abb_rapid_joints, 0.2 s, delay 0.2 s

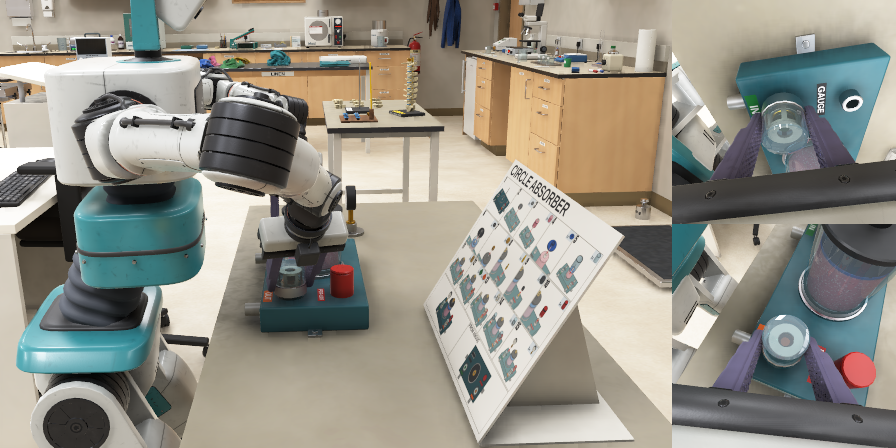R joints 105 59 -125 135 -72 34 -43, 280 -70 74, -11 64 -76, 99 17 0, 54. L joints 79 76 -88 135 97 -67 -40, 303 189 72, -4 -40 -92, 100 -9 0, 54. Torso joints 324. Base. Camera 214 -1178 506, 12 95 -29, 99 -13 -1
T_ROB_R: MoveAbsJ [105.2,59.2,-125.4,135.0,-72.1,34.5,-42.9], vmax, fine, tool0;
T_ROB_R: g_MoveTo 54.2;
T_ROB_L: MoveAbsJ [79.4,76.3,-87.8,135.1,97.4,-67.4,-39.7], vmax, fine, tool0;
T_ROB_L: g_MoveTo 54.0;
Set_torso [324.2];
Set_base [0.0,0.0,0.0];

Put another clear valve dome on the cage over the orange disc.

T_ROB_R: MoveAbsJ [105.4,59.1,-125.7,135.2,-73.1,34.3,-42.4], vmax, fine, tool0;
T_ROB_R: g_MoveTo 67.2;
T_ROB_L: MoveAbsJ [79.4,76.3,-87.7,135.1,97.4,-67.4,-39.6], vmax, fine, tool0;
T_ROB_L: g_MoveTo 67.0;
Set_base [-0.1,0.0,0.0];
